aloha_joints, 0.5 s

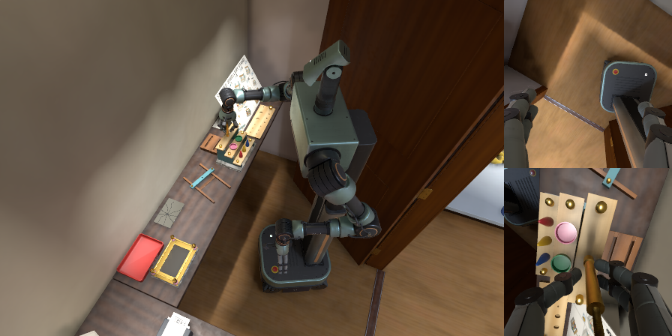R joints -5 43 112 41 -99 28, 397 -400 198, 4 -3 -100, 97 -23 5, 15, tips 0 -17 146, 12 16 147, -12 16 147. L joints -43 8 126 1 -83 97, 186 281 73, 0 9 -100, 3 -100 -9, 126, tips 0 75 145, 12 -74 147, -12 -74 147. Torso joints 929. Base. Camera 370 817 1513, -5 -58 -81, -100 7 1
[-0.744, 0.142, 2.196, 0.013, -1.456, 1.693, 1.00, 0.000, 0.075, 0.145, 0.012, -0.074, 0.147, -0.012, -0.074, 0.147, -0.090, 0.748, 1.962, 0.722, -1.735, 0.491, 0.12, 0.000, -0.017, 0.146, 0.012, 0.016, 0.147, -0.012, 0.016, 0.147, 0.929, 0.000, 0.000, 0.000]

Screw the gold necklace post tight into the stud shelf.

[-0.744, 0.143, 2.196, 0.014, -1.456, 1.693, 1.00, 0.000, 0.075, 0.145, 0.012, -0.074, 0.147, -0.012, -0.074, 0.147, -0.097, 0.802, 1.929, 0.821, -1.674, -0.634, 0.12, 0.000, -0.017, 0.146, 0.012, 0.016, 0.147, -0.012, 0.016, 0.147, 0.929, 0.000, 0.000, 0.000]
